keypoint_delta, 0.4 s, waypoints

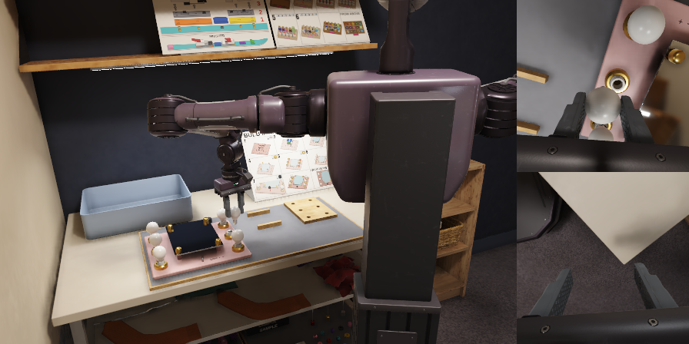R 565 537 1264, 0 100 0, 28 0 96, 69. L -102 567 1201, 0 100 1, -84 0 -54, 38. Base. Camera 1459, -1 34 94, 100 4 0

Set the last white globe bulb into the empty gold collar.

R500500500 L481500488509499493490500504 B500500500
